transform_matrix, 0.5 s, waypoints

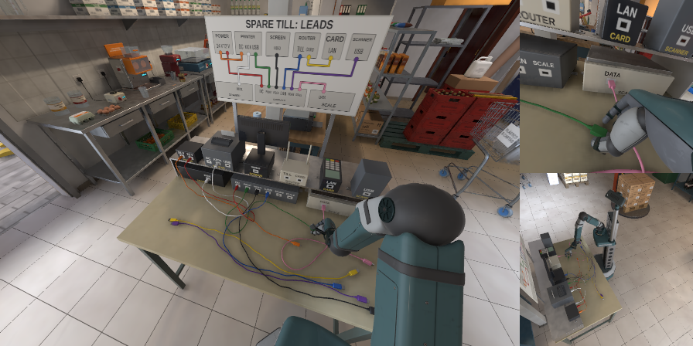R 518 226 19, 8 47 -88, 99 -17 0, 18, tips 16 24 124, 15 70 125, 6 43 74. Base. Head 32 42. Camera 11 218 766, 63 40 -67, 54 -84 0
matrix: 0.146 0.986 0.083 0.518 0.868 -0.168 0.467 0.226 0.475 0.004 -0.880 0.019; gripper: 0.018; thumb: 0.016 0.024 0.124; index: 0.015 0.070 0.125; middle: 0.006 0.043 0.074
base: 0.000 0.000 0.000
head: 0.565 0.734

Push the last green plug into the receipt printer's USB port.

matrix: 0.144 0.986 0.080 0.518 0.868 -0.165 0.468 0.227 0.475 0.002 -0.880 0.014; gripper: 0.012; thumb: 0.015 0.028 0.124; index: 0.015 0.065 0.125; middle: 0.006 0.044 0.075
